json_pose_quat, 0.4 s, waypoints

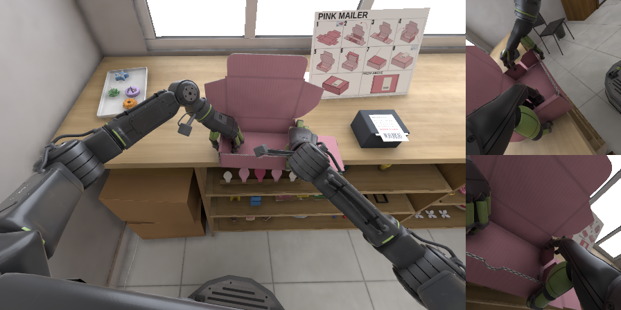R 527 -104 844, 28 -2 -96, 96 -8 28, 96, tips 15 -10 122, 21 108 121, 3 131 113, -13 113 118, -28 109 99. L 527 96 822, 0 0 -100, -7 100 0, 32, tips 15 -25 124, 21 -72 125, 4 -73 125, -12 -69 122, -27 -70 110. Base. Head 8 53. Camera 93 11 1370, 60 8 -80, 14 -99 0
{"right": {"position": [0.527, -0.104, 0.844], "rotation": [0.103, 0.727, 0.672, 0.095], "gripper": 0.096, "thumb": [0.015, -0.010, 0.122], "index": [0.021, 0.108, 0.121], "middle": [0.003, 0.131, 0.113], "ring": [-0.013, 0.113, 0.118], "little": [-0.028, 0.109, 0.099]}, "left": {"position": [0.527, 0.096, 0.822], "rotation": [0.001, -0.036, 0.999, 0.002], "gripper": 0.032, "thumb": [0.015, -0.025, 0.124], "index": [0.021, -0.072, 0.125], "middle": [0.004, -0.073, 0.125], "ring": [-0.012, -0.069, 0.122], "little": [-0.027, -0.070, 0.110]}, "base": [0.000, 0.000, 0.000], "head": [0.141, 0.924]}

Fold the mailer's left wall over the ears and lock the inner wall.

{"right": {"position": [0.524, -0.105, 0.830], "rotation": [0.080, 0.730, 0.675, 0.072], "thumb": [0.015, -0.012, 0.122], "index": [0.021, 0.111, 0.121], "middle": [0.004, 0.114, 0.121], "ring": [-0.013, 0.109, 0.120], "little": [-0.028, 0.107, 0.100]}, "left": {"position": [0.528, 0.100, 0.826], "gripper": 0.008, "thumb": [0.019, -0.056, 0.113], "index": [0.021, -0.051, 0.120], "middle": [0.004, -0.061, 0.122], "ring": [-0.012, -0.062, 0.120], "little": [-0.027, -0.066, 0.110]}, "head": [0.143, 0.922]}
